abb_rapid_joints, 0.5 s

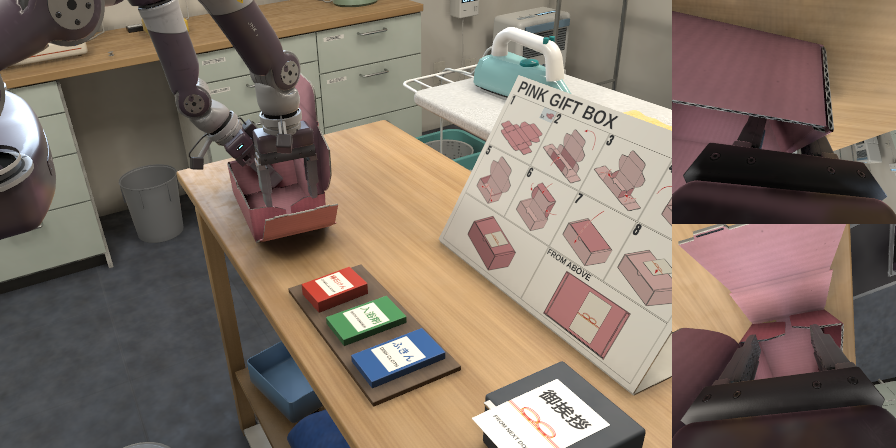R joints -18 67 -6 87 0 31 -60, 509 -41 78, 0 0 -100, -98 20 0, 71. L joints -3 52 36 83 -13 -25 6, 548 146 33, 55 -12 -82, 18 98 -2, 45. Torso joints 785. Base. Camera 122 -992 596, 39 78 -50, 87 -48 -7
T_ROB_R: MoveAbsJ [-18.2,67.1,-5.6,87.3,0.0,31.2,-60.4], vmax, fine, tool0;
T_ROB_R: g_MoveTo 70.9;
T_ROB_L: MoveAbsJ [-2.6,51.6,36.1,82.5,-12.9,-24.8,5.7], vmax, fine, tool0;
T_ROB_L: g_MoveTo 44.9;
Set_torso [784.9];
Set_base [0.0,0.0,0.0];

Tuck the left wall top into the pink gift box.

T_ROB_R: MoveAbsJ [-18.0,68.2,-5.4,86.6,0.5,31.2,-61.1], vmax, fine, tool0;
T_ROB_R: g_MoveTo 71.5;
T_ROB_L: MoveAbsJ [-1.0,52.1,36.4,81.7,-12.4,-25.5,3.5], vmax, fine, tool0;
T_ROB_L: g_MoveTo 14.6;
